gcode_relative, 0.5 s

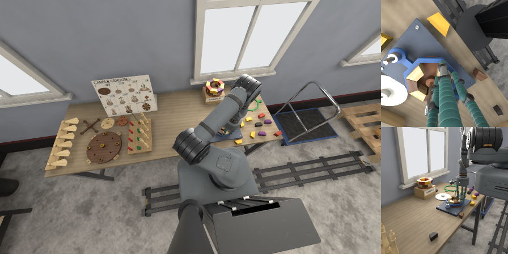R 361 -171 67, 0 0 -100, -100 -1 0, 37. Base. Camera 3 159 940, 46 -7 -89, -16 -99 0

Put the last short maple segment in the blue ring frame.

G91 G1 X0.2 Y0.2 Z-1.2 A0.4 B-0.1 C0.0 S48.7
